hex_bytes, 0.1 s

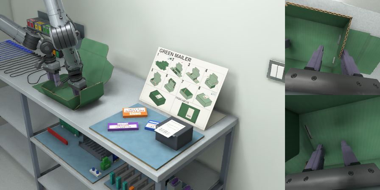R -322 835 1539, 9 99 10, -74 0 68, 44. L -476 786 1636, 9 100 -2, -75 8 65, 45. Base. Camera 1701, 0 47 89, 100 -1 0

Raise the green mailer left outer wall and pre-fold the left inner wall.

8008008008008008008767A38ED7C57A87C0807F23800800800
